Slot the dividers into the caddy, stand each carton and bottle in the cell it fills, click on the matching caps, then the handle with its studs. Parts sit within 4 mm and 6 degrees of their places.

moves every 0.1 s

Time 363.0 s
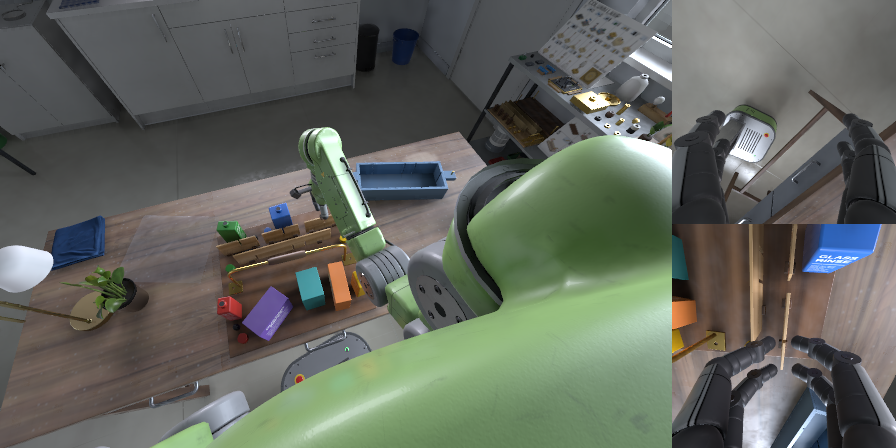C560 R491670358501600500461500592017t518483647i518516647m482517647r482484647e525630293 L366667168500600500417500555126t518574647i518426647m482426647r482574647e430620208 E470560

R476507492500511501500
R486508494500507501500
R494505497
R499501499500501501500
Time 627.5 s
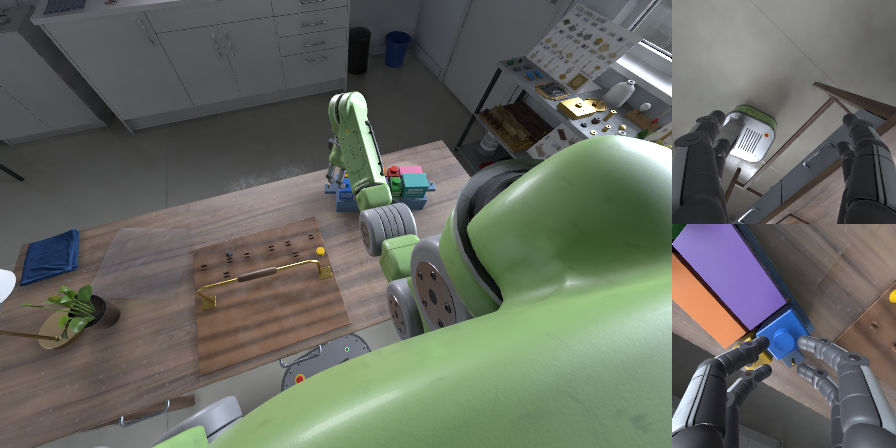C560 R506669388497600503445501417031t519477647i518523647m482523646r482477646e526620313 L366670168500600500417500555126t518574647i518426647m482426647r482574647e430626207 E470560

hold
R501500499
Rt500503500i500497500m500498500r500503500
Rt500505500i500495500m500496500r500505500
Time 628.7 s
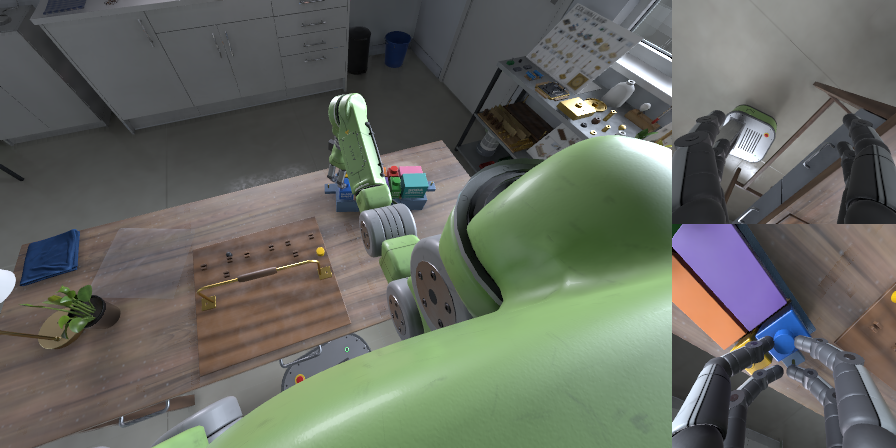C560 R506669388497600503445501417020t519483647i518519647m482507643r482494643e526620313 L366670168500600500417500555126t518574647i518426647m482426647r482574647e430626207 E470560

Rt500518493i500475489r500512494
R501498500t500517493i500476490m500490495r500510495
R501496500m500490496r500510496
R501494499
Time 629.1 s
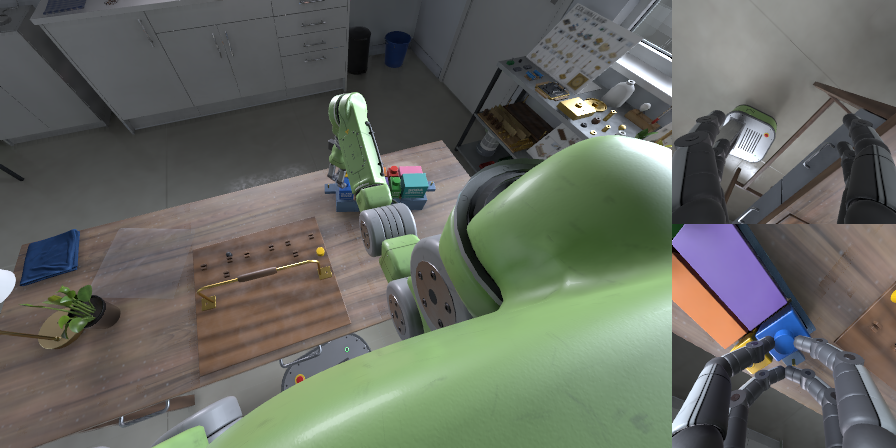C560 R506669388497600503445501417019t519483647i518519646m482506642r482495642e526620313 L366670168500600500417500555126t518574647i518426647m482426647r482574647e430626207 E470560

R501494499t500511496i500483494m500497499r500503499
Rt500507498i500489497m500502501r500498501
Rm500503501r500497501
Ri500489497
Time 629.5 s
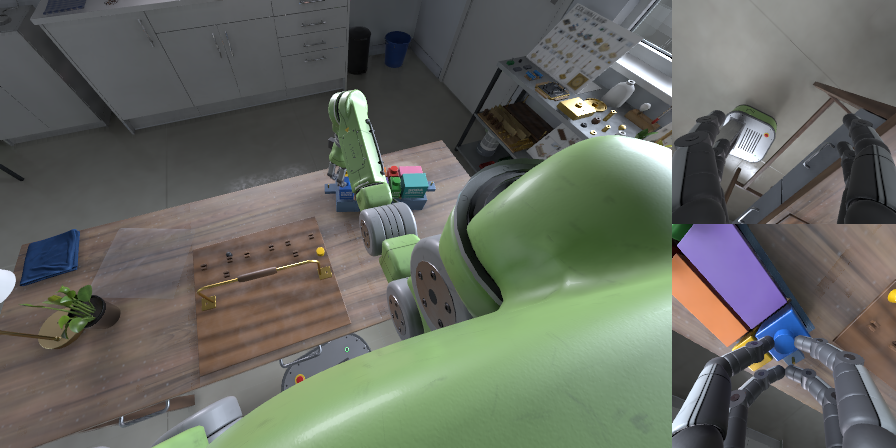C560 R506667388497600503445501417021t519483647i518519647m482508643r482493643e526619313 L366670168500600500417500555126t518574647i518426647m482426647r482574647e430626207 E470560

hold
Rt500507498i500490497m500501501r500499501
R501501499m500501501r500499501
R501502499m500501501
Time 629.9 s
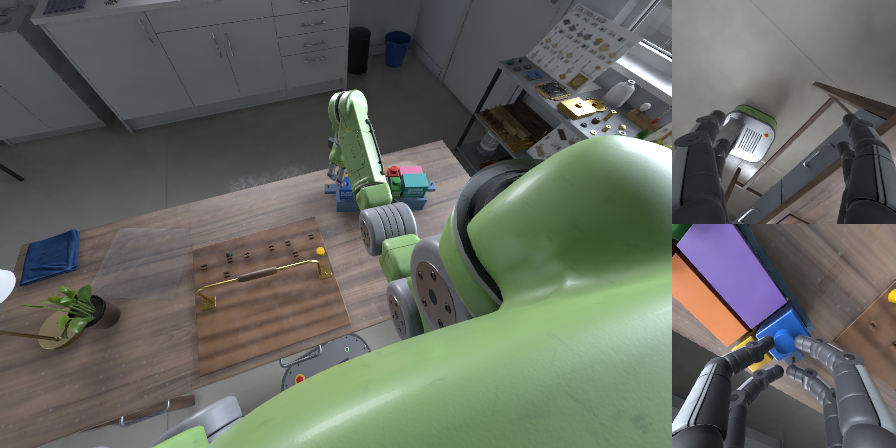C560 R506668388497600503445501417021t519483647i518519647m482510644r482491644e526620313 L366670167500600500417500555126t518574647i518426647m482426647r482574647e430626207 E470560

R501503499m500501500r500499500
R501503500t500505498i500493498
R501502500t500502499i500498499
Rt500499500i500501500
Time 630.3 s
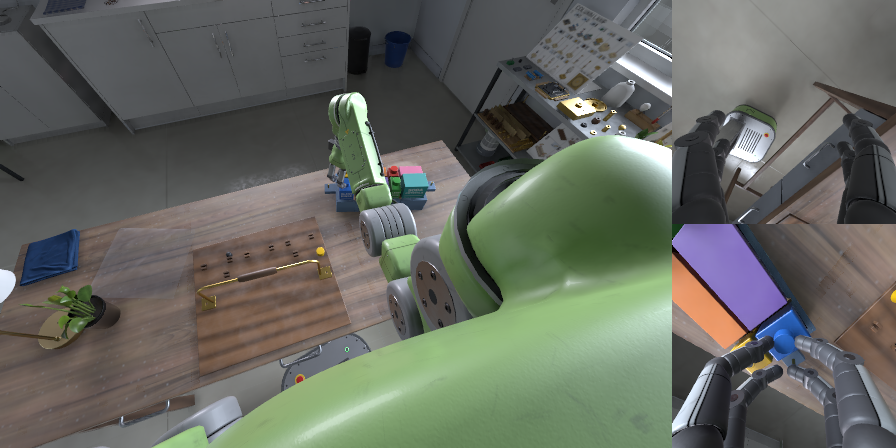C560 R506669388497600503445501417023t519482647i518521647m482511644r482491644e526620313 L366670167500600500417500555126t518574647i518426647m482426647r482574647e430626207 E470560

Rt500499500i500501500m500501500r500499500
Rt500498500i500501500m500502500r500498500
Rt500498500i500502500m500503500r500497500
Rt500495500i500505500m500507501r500492501
Rt500494499i500505499m500510501r500488501
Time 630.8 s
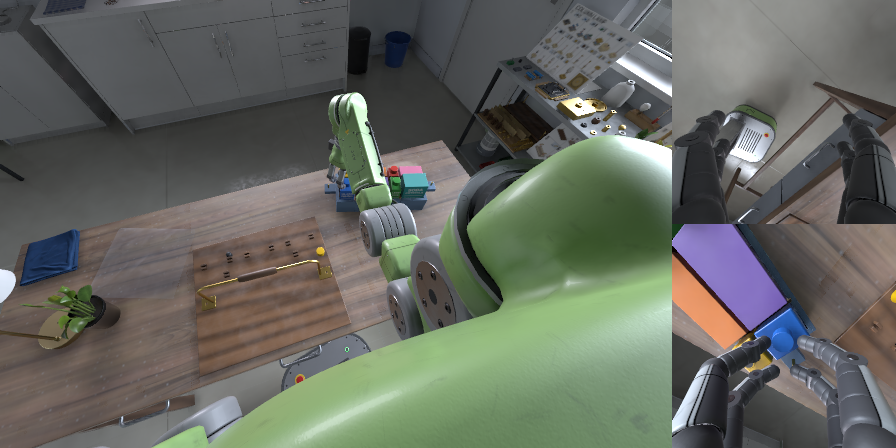C560 R506669388497600503445501417031t519477647i518524647m482516645r482485645e526620313 L366670168500600500417500555126t518574647i518426647m482426647r482574647e430626207 E470560

Rt500496499i500502499m500509501r500489501
Rm500507501r500493501
hold
Rt500501500m500502501r500498501
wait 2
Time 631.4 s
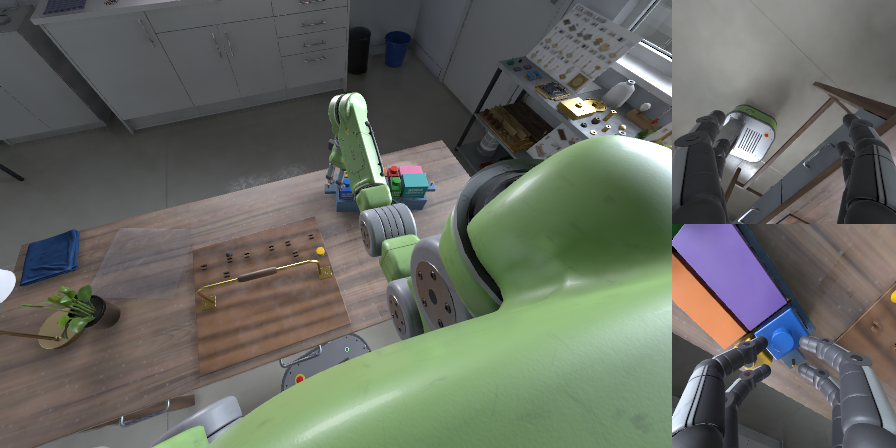C560 R506669388497600503445501417034t519475646i518525647m482525647r482476646e526620313 L366670168500600500417500555126t518574647i518426647m482426647r482574647e430626207 E470560

R500488499t500495500i500505500m500505500r500495500
R500476498
R499474494500499500500r500496500
R496480487500498500500r500498500
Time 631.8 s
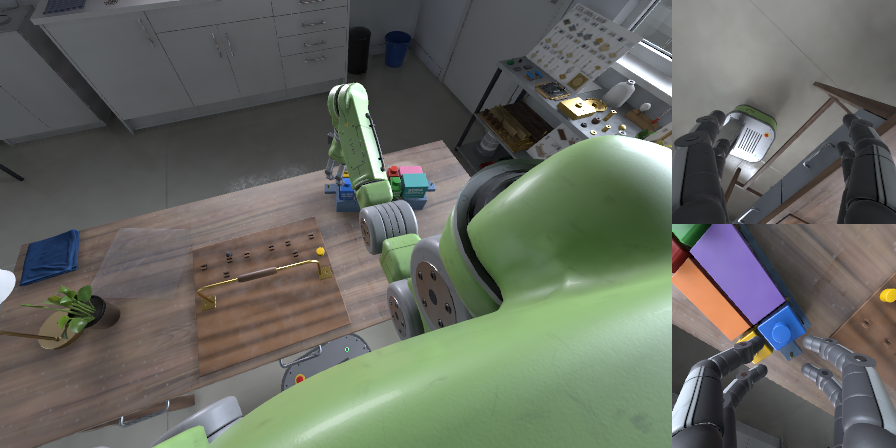C560 R506662387497600503445501416043t519471646i518529647m482529647r482471647e526617313 L366670167500600500417500555126t518574647i518426647m482426647r482574647e430626207 E470560

R492491479500496500500
R489502471500494500500
R486513465499492500500
R485519461499491500500
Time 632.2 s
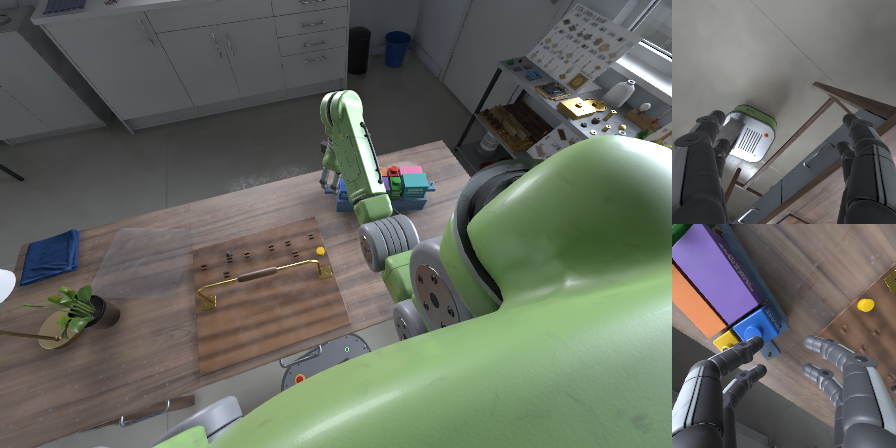C560 R501662376497600503452501412044t519470646i518530647m482530647r482471647e526620303 L366670168500600500417500555126t518574647i518426647m482426647r482574647e430626207 E470560

R484523459499491500500
R484524459499491500500
R484525460499491500500
R484524459499491500500
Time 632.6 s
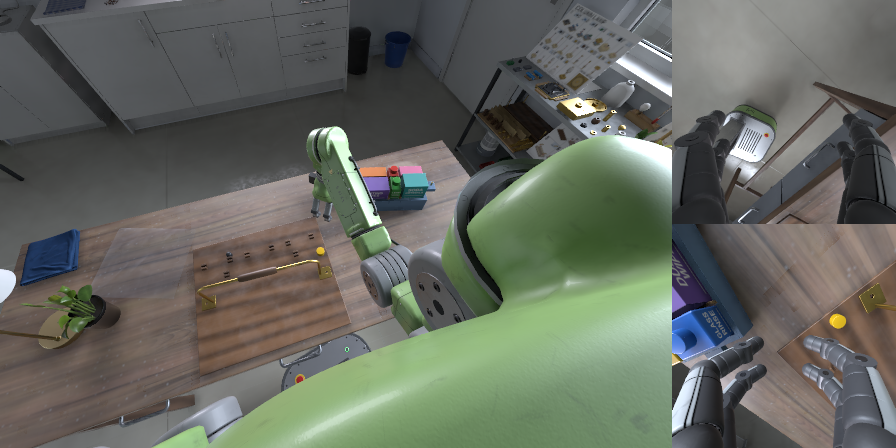C560 R494671361497600503463501407044t519470646i518530647m482530647r482471647e527627290 L366671168500600500417500555126t518574647i518426647m482426647r482574647e430626207 E470560

R485523460499492500500
R486523462499492500500
R487521466499492501500
R489518471499494501500
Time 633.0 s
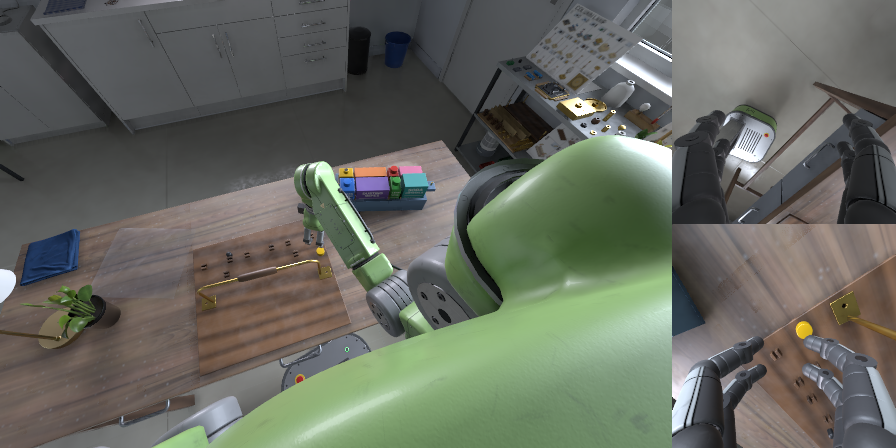C560 R486682343497600502477501403044t519470646i518530647m482530647r482471647e531632279 L366671168500600500417500555126t518574647i518426647m482426647r482574647e430626207 E470560

R493516479499496500500
R496513488500497500500
R498508495
hold
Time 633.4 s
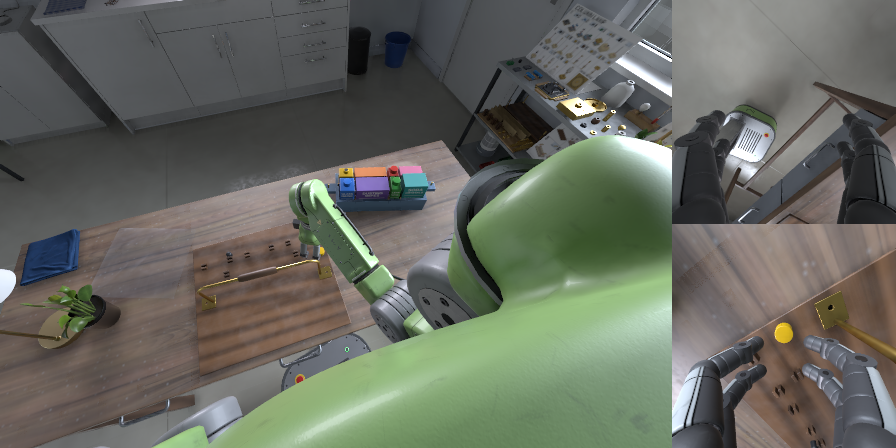C560 R484687336497600501481501402044t519470646i518530647m482530647r482471647e532635275 L366671168500600500417500555126t518574647i518426647m482426647r482574647e430626207 E470560

hold
hold
hold
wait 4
R501508501
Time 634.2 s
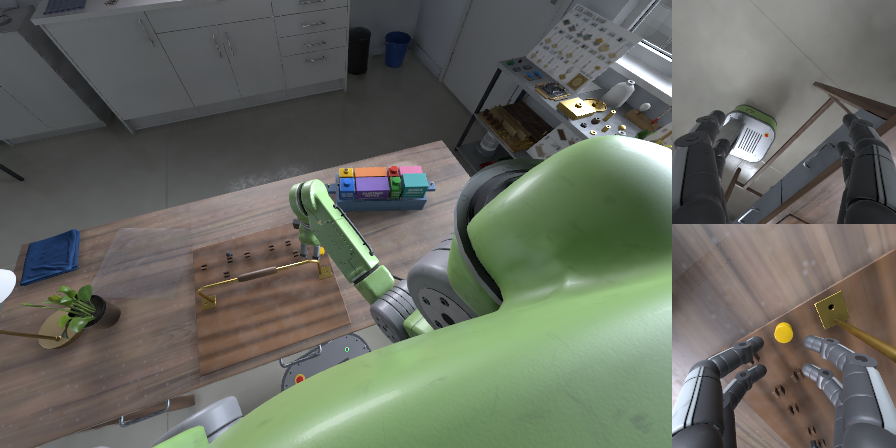C560 R484687336497600501481501402044t519470646i518530647m482530647r482471647e532635275 L366671168500600500417500555126t518574647i518426647m482426647r482574647e430626207 E470560

R501516500499500501500
R501517500
R501514500
R501508500
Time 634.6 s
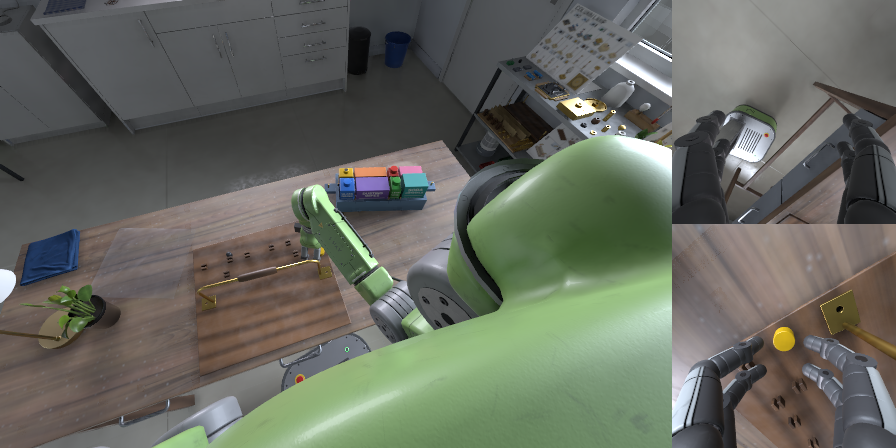C560 R484694337496600500481499402044t519470646i518530647m482530647r482470647e532637275 L366671168500600500417500555126t518574647i518426647m482426647r482574647e430626207 E470560

hold
hold
Rt500503500i500497500m500497500r500503500
Rt500508500i500492500m500492500r500508500
Rt500512500i500488500m500488500r500512500
